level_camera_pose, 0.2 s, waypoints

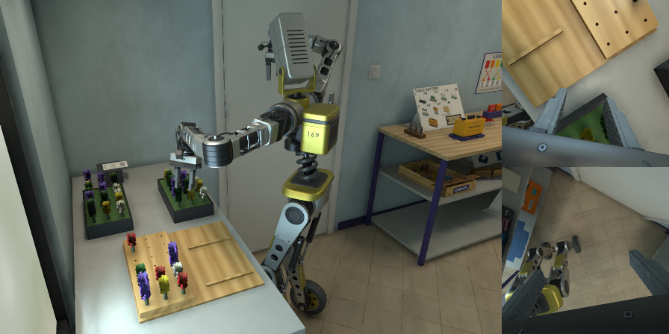R 115 364 1923, 0 100 0, 45 0 89, 110. L -250 649 1259, -10 97 -24, -93 0 36, 48. Base. Camera 839, 0 41 91, 100 0 0
R529591731500600500545500589110 L437662565490597476407500536048 B500500500

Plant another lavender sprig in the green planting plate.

L438664552490597476407500536048
